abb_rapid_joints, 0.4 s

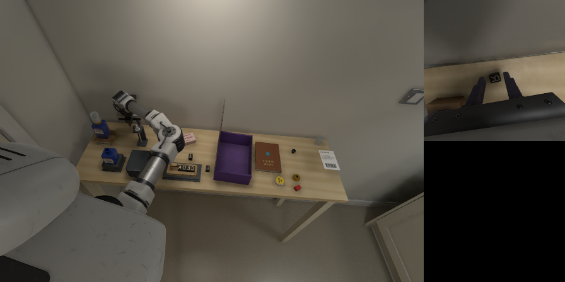R joints 11 92 -96 79 -98 75 -129, 826 297 49, 24 7 -97, 32 -95 1, 40. Torso joints 666. Base. Camera 138 -285 927, 62 13 -78, 27 -96 6
MoveAbsJ [11.3,92.4,-96.2,78.7,-98.0,75.1,-129.3], vmax, fine, tool0;
g_MoveTo 39.8;
Set_torso [665.9];
Set_base [0.0,0.0,0.0];

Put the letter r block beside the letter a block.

MoveAbsJ [11.2,90.7,-97.5,78.3,-99.3,73.3,-129.8], vmax, fine, tool0;
Set_base [0.0,-0.1,0.0];
